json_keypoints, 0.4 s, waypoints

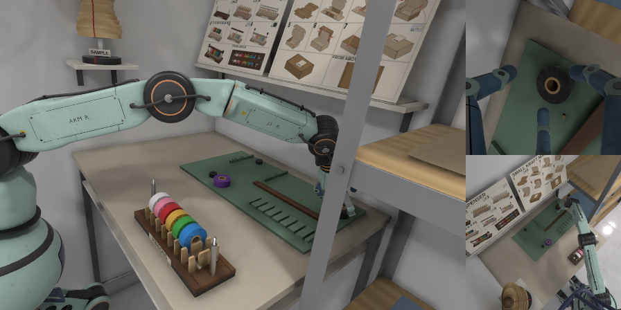R 690 -392 59, 58 -5 -82, -81 7 -58, 73, tips 0 -45 147, 38 22 146, -39 22 146. Base. Camera -11 -727 450, 60 71 -37, 78 -62 8
{"arm": {"points": [621.2, -385.8, 156.4, 728.2, -395.4, 85.5, 652.5, -388.7, 31.6], "thumb": [0.0, -44.8, 146.7], "index": [38.4, 22.0, 146.4], "middle": [-38.7, 22.1, 146.3]}, "base": [0.0, 0.0, 0.000]}

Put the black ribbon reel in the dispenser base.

{"arm": {"points": [634.2, -387.7, 136.0, 735.8, -396.9, 61.3, 671.1, -391.2, 15.1], "thumb": [0.0, -37.8, 146.7], "index": [33.2, 19.4, 146.4], "middle": [-33.4, 19.4, 146.3]}, "base": [-0.3, -1.0, 0.000]}
